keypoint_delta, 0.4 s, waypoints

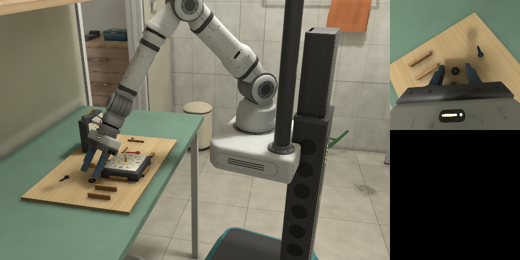R -329 578 1035, -39 81 -43, -74 0 67, 51. Camera 626, 0 39 92, 100 1 0

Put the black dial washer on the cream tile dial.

R501502501490500508509500491
